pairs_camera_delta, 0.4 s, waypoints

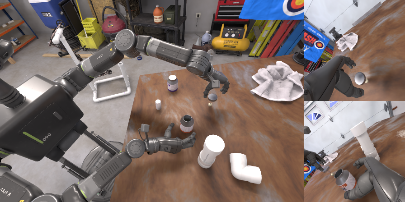R 133 129 625, 57 -40 72, 82 39 -43, 84, tips 15 -3 124, 24 96 126, 6 97 125, -10 40 66, -21 39 59. L 296 -38 677, 11 62 77, -96 27 -8, 74, tips 15 -2 125, 24 -91 126, 7 -91 125, -10 -40 66, -21 -39 59. Camera 1590, -12 -62 -77

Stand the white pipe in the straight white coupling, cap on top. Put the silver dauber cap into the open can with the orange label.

R: position x=+3 y=-2 z=+5 rotation rx=+0.0 ry=+0.0 rz=+0.0 grip=+1 thumb thumb_x=+0 thumb_y=+0 thumb_z=+0 index index_x=+0 index_y=+0 index_z=-1 middle middle_x=+0 middle_y=-1 middle_z=+0 ring ring_x=+0 ring_y=+0 ring_z=-1 little little_x=-1 little_y=+0 little_z=+0 | L: position x=+0 y=+2 z=+4 grip=-9 thumb thumb_x=+0 thumb_y=-7 thumb_z=+0 index index_x=+0 index_y=+6 index_z=+0 middle middle_x=+0 middle_y=+5 middle_z=+0 ring ring_x=+0 ring_y=+0 ring_z=+0 little little_x=+0 little_y=+0 little_z=+0
